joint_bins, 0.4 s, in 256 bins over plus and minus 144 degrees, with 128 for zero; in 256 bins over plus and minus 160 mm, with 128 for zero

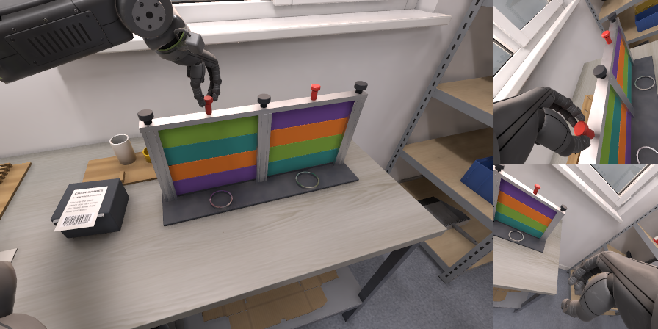R joints 145 67 -109 117 99 -81 41, 444 -258 323, 0 0 -100, 99 15 0, 21, tips 13 22 104, 20 56 105, 6 57 106, -8 34 55, -18 33 50. L joints 129 60 -108 103 92 -70 36, 537 258 276, 0 -2 -100, -99 15 0, 19, tips 12 -21 105, 21 -53 106, 6 -54 105, -9 -36 47, -18 -35 43. Torso joints 571. Base. Head 20 41. Camera 132 28 499, 71 25 -66, 34 -94 0

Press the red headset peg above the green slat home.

128 128 128 128 128 128 128 70 128 128 128 128 128 128 128 128 128 128 128 128 128 128 128 129 127 129 127 129 126 127 82 128 130 128 127 124 127 128 126 128 128 129 134 127 128 131 128 128 128 128 128 128
